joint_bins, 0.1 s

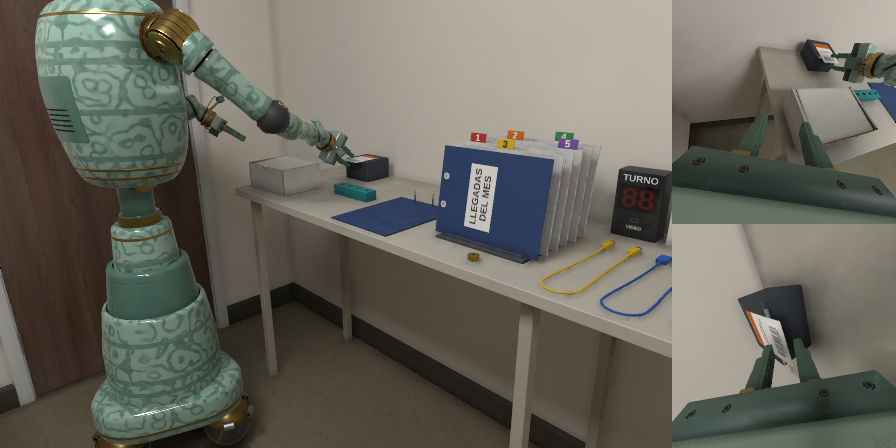R joints 42 26 -50 60 13 -37 -20, 673 -281 83, 82 -4 -57, -56 16 -81, 28. L joints 57 44 -87 112 26 -42 -107, 488 72 167, 62 -53 -58, -58 -80 11, 45. Torso joints 421. Base. Camera -737 -1375 437, 73 60 -32, 63 -78 -5

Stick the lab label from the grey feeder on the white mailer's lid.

131 124 127 118 127 134 126 65 128 128 128 128 128 128 128 104 128 128 128 128
